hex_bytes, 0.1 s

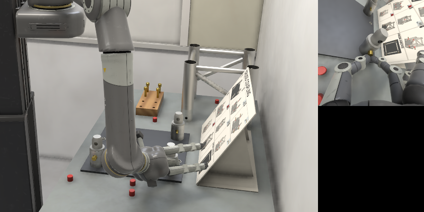R 54 723 1144, 45 55 70, 85 -50 -16, 0, tips 0 -14 175, 30 123 158, 0 8 176, -30 118 162. Base. Camera 775, 2 41 91, 100 -4 0

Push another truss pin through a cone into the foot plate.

800800800800800800FFF8007C381B80087579B80088182F8008347CD800800800
